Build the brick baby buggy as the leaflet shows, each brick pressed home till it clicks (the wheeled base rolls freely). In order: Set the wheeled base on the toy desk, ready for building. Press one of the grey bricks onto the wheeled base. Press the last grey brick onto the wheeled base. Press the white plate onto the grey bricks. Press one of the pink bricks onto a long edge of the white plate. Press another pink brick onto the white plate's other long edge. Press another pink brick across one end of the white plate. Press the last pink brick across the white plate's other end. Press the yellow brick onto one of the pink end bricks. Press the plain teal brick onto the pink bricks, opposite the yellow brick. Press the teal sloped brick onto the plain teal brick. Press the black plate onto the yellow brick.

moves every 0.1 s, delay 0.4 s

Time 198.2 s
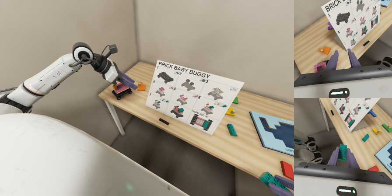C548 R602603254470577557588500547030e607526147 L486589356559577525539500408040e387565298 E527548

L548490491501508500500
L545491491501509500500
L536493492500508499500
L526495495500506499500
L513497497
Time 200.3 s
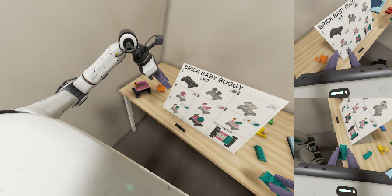C548 R602603255470577557588500547030e608526147 L527581348564577509514500401040e426572321 E527548

B500500551
L501500500 B500500540
R500500499 B500500528
L501500499 B500500515
R500500499500501500500 L502500499
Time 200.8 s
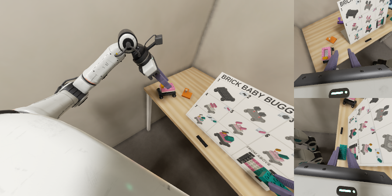C548 R602603255469577556588500548030e608526147 L527581348564577509514500401040e426572321 E527548

hold
hold
hold
E499500
E482500
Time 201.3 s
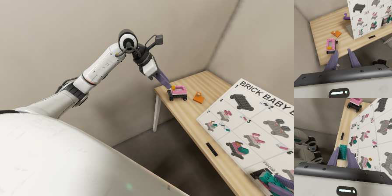C548 R602603254470577556588500547030e608526147 L528581348564577509514500401040e426572321 E527548

E453500
E420500
E397500
E391500
E406500
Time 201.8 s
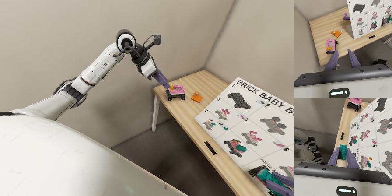C548 R601603258468577555586500550030e611526151 L523581349563577512518500402040e423572318 E525548

E437500
hold
hold
hold
hold
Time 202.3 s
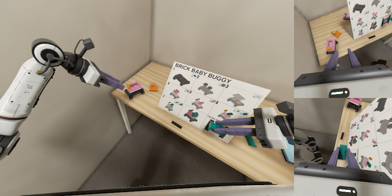C548 R575603304445577532550500586030e636526216 L463581345549577541564500423040e391572269 E495548

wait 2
R495493504500501500500
R489486509500502500500
R479486516500503500500
R469488523501504501500
R462491528501505501500
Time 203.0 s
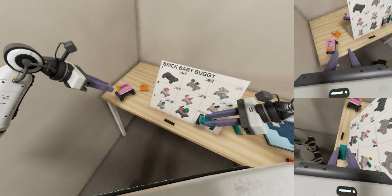C548 R569603310442577528544500590030e637526226 L455581342546577545570500428040e388572261 E491548

R460494530501505501500
R459496531501505501500
R459496532501505501500
R459497531501505501500
R459499531501505500500
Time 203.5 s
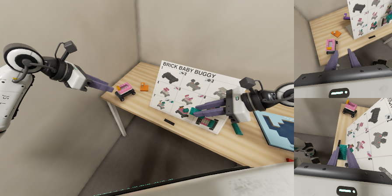C548 R556597320444576532549500587030e638530239 L455581342546577545570500428040e388572261 E491548

R459500531501505500500e473518552
R459500531500505501500
R459500530500505501500
R459501530501505501500
R460501531501504500500
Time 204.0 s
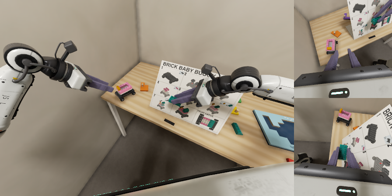C548 R533595337446576537556500583030e631543269 L455581342546577545570500428040e388572261 E491548

R460501531501504500500
R459502531501505501500
R459503530501505501500e457504527
R460503530501504500500
R460503531501504500500
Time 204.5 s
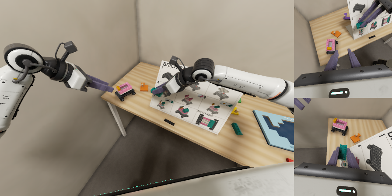C548 R510596354449575542563500577030e612551293 L455581342546577545570500428040e388572261 E491548

R460505531501505501500
R461506530501505501500
R464507528501504501500
R468507525501504501500
R474508521501504500500
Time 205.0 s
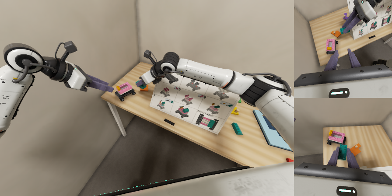C548 R487597371452574547569500572030e587554308 L455581342546577545570500428040e388572261 E491548

R480509517501503500500
R488509511501502501500
R495510506500502500500
R498506503500501500500
hold
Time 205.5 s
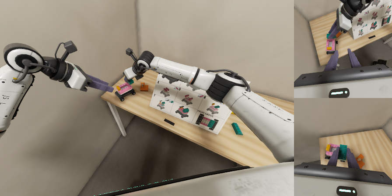C548 R468601385455574551575500566030e562554312 L455581342546577545570500428040e388572261 E491548

hold
hold
R501508501500501500500
R501515501
R501515501500501500500
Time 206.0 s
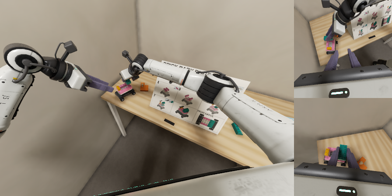C548 R464604389456573552577500564030e556555312 L455581342546577545570500428040e388572261 E491548

R501509501
R500504500
hold
hold
hold
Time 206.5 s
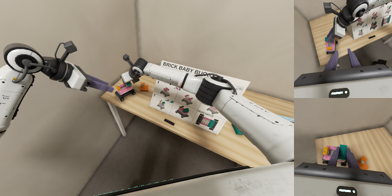C548 R464609389457573553578500563030e555557311 L455581342546577545570500428040e388572261 E491548

hold
hold
R500500499
hold
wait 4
R501501500501500500500
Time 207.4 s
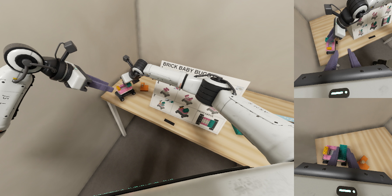C548 R464610389457573553578500563030e555558311 L455581342546577545570500428040e388572261 E491548

R501503500501500499500
R500504500501500499500
R499504500
R501507500498500500500
R502511500497500500500
R503517499496500499500
R503522499496501498500
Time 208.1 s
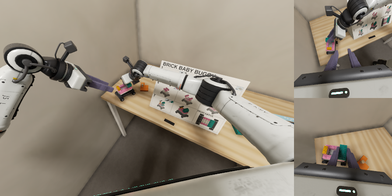C548 R464611389458573554578498563030e555558311 L455581342546577545570500428040e388572261 E491548

R504523498496501497500
R505525499
R505526499
R505525499
R504519499497501497500
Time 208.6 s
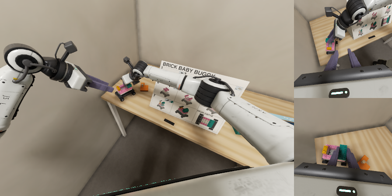C548 R464612390457573553578500563030e554559311 L455581342546577545570500428040e388572262 E491548

R503513499498500498500
R502508500498500499500
R501505500499500499500
R501504500
hold
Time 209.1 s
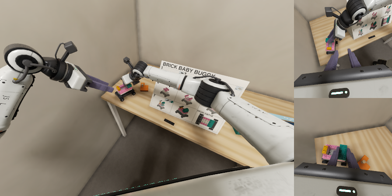C548 R464612389457573553578500563030e554559311 L455581342546577545570500428040e388572261 E491548

hold
hold
hold
R500502499500500500500
R500501500500500500510
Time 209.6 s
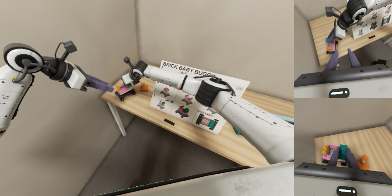C548 R464612389457573553578500563030e555559311 L455581342546577545570500428040e388572261 E491548

R500501500
hold
hold
hold
hold
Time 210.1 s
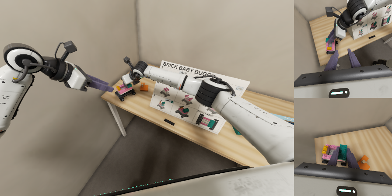C548 R464612389457573553578500563030e555559311 L455581342546577545570500428040e388572261 E491548

R500497500
R500488500
R499477501
R497465504
R494456506
R494451507500501501500
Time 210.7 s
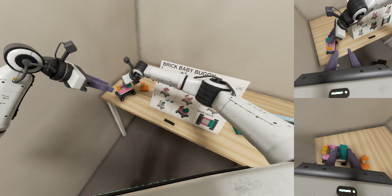C548 R464611389457573553578500563040e555559311 L455581342546577545570500428040e388572261 E491548

R496449506500502502504
R501448501499502503500
R508450496499503503500
R517452492499504503500
R523455488499505503500
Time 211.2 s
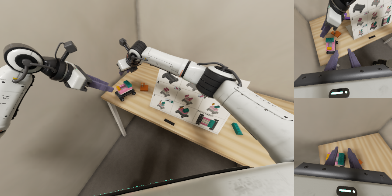C548 R462589392457573553578501562040e554549313 L455581342546577545570500428040e388572261 E491548

R528460484499505503500
R532465480498505502500
R535469478498506502500
R537472477499506502500
R540476476499506501500e537487492
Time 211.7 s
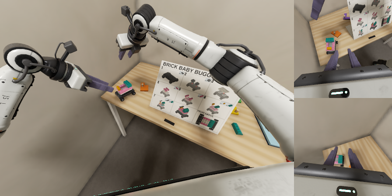C548 R470562387456571555582507556044e560538314 L455581342546577545569500428040e388572261 E491548

R541480475498506501500e537489490
R542483474498505501500e534494489
R543486473498505501500
R545490473498506500500
R545492473498506500500
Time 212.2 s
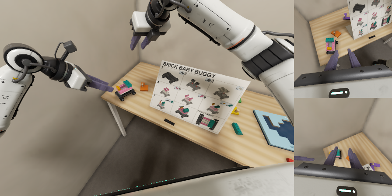C548 R491546375460570559588511547044e579531312 L455581342546577545569500428040e388572261 E491548

R545495472498505500500
R545498472498505500500
R546501473498506500500
R546502473498506500500
R546504473497506499500
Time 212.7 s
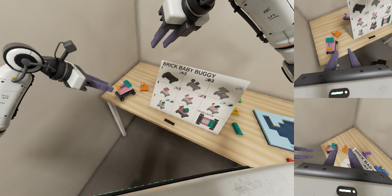C548 R515539360465571562592513537044e599529304 L455580342546577545569500428040e388572261 E491548

R546507473497506499500
R545510473498505499500
R546511473498505499500
R545513474498506499500
R544515475499506499500
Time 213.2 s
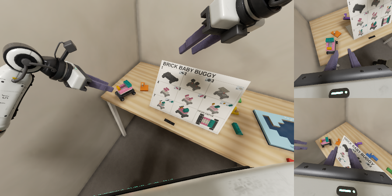C548 R540539344472572563596514526044e618530288 L455580342546577545569500428040e388572261 E491548

R544517475499505499500
R544519475498505499500
R544521476498505499500e504499424
R543523477499505499500
R542525478499505499500
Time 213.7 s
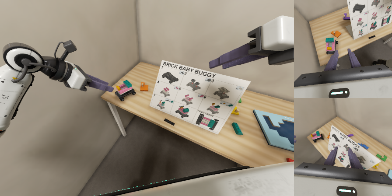C548 R565546330480574565598513516044e635532259 L455581342546577545569500428040e388572261 E491548

R542527479499505498500
R541530480499505498500
R539532481499505498500e479508454
R537534483499505498500e480509462
R536536486499505498500e480508469 Le500502501
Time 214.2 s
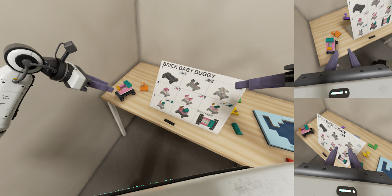C548 R588559317487575565599512507044e636533217 L455581342546577545569500428040e388572261 E491548

R535539488499505498500e483506476 Le500501500
R533541490499505497500e486505483
R530543492500505497500
R526545496500504497500
R523547500500504497500
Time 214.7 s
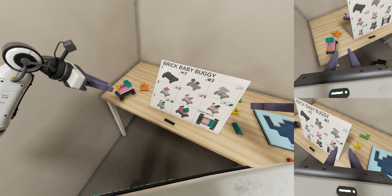C548 R609577308495576565600509498044e624536192 L455580342546577545570500428040e388572261 E491548

R520547503500504497500e508500511
R515545506500503497500
R510541509499502498500e513510519
R506532510500502498500e512508519
R504522507e507508512
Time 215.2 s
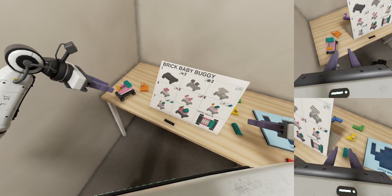C548 R624603306504575565599504490044e620541187 L455581342546577545569500428040e388572261 E491548

R502510504e503506505
R500503501
hold
hold
R501511504
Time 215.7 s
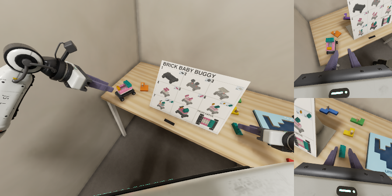C548 R628621310508575565599501487044e626544195 L455581342546577545570500428040e388572261 E491548

R502522508500501499500
R502523509
R501518507
R501512504
R500507502
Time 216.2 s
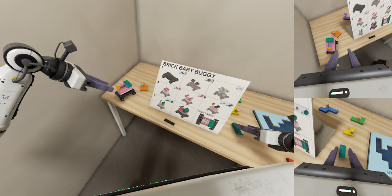C548 R629624312509575565599500486044e627545197 L455581342546577545570500428040e388572261 E491548

hold
hold
R500500500500500500460
R500500500500500500460
R500500500500500500460
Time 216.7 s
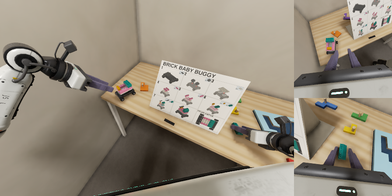C548 R629632314510575565599500486044e628552201 L455581342546577545570500428040e388572261 E491548

hold
hold
R500500500500500500490
R500500500500500500490
R500500500500500500490
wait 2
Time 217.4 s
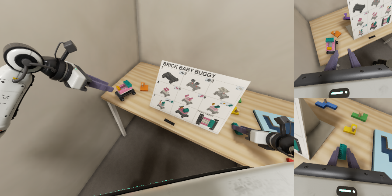C548 R629632314510575565599499486031e628552201 L455581342546577545570500428040e388572261 E491548

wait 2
R500489500
R500477500
R499466500499499500500
R498457501
R497451502500499500500
R496448502e497484492
R494447503500498500500e498488494
R492448504e500490498
